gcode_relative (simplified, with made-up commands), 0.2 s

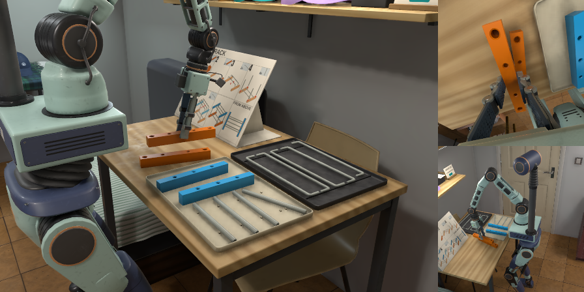R 363 131 90, -26 4 -97, -18 -98 0, 26. Base. Camera -189 -873 498, 52 77 -37, 83 -56 0

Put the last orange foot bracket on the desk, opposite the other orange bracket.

G91 G1 X5.6 Y55.9 Z0.0 A0.1 B0.2 C-1.6 S0.0
